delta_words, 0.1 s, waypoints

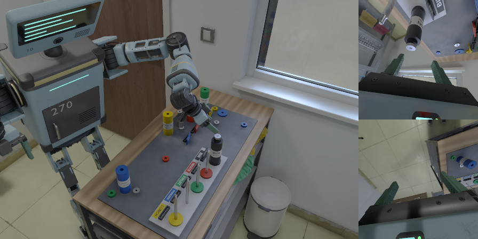R -505 667 577, 7 100 -6, 59 0 81, 110. L 140 798 927, 62 77 16, -26 0 97, 72. Base. Camera 1025, 0 64 77, 100 0 0

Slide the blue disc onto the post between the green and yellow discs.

R down 1 cw 1 L right 19 down 25 away 62 ccw 14 B500499500
